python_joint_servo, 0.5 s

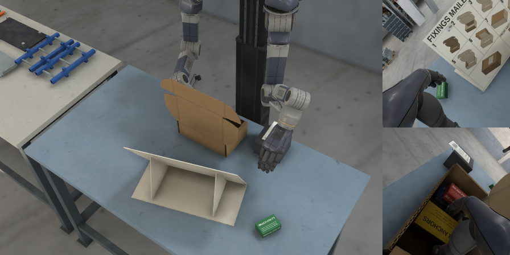R joints 4 8 -31 90 37 -80 -67, 354 30 877, 3 0 -100, -5 100 0, 70, tips 15 3 124, 21 89 126, 4 88 126, -13 89 122, -27 89 109. L joints 29 30 13 97 19 -99 -38, 475 415 1045, 0 0 -100, -100 7 0, 96, tips 15 11 123, 21 -105 124, 4 -105 125, -12 -106 122, -28 -104 102. Torso joints 708. Base. Camera 1376 838 2284, -51 -44 -74, -60 80 -7
right.servo_j([0.066, 0.143, -0.548, 1.574, 0.645, -1.395, -1.164])
right.gripper.move(0.070)
right.move_thumb(0.015, 0.003, 0.124)
right.move_index(0.021, 0.089, 0.126)
right.move_middle(0.004, 0.088, 0.126)
right.move_ring(-0.013, 0.089, 0.122)
right.move_little(-0.027, 0.089, 0.109)
left.servo_j([0.506, 0.531, 0.231, 1.690, 0.339, -1.726, -0.666])
left.gripper.move(0.096)
left.move_thumb(0.015, 0.011, 0.123)
left.move_index(0.021, -0.105, 0.124)
left.move_middle(0.004, -0.105, 0.125)
left.move_ring(-0.012, -0.106, 0.122)
left.move_little(-0.028, -0.104, 0.102)
torso.move(0.708)
base.move(0.000, 0.000, 0.000)

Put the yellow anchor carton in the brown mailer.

right.servo_j([0.064, 0.151, -0.547, 1.598, 0.646, -1.420, -1.143])
right.move_thumb(0.015, 0.004, 0.124)
right.move_index(0.021, 0.088, 0.126)
right.move_middle(0.004, 0.089, 0.126)
right.move_little(-0.028, 0.091, 0.108)
left.servo_j([0.511, 0.567, 0.201, 1.570, 0.326, -1.628, -0.759])
left.move_ring(-0.013, -0.106, 0.122)
left.move_little(-0.028, -0.103, 0.102)
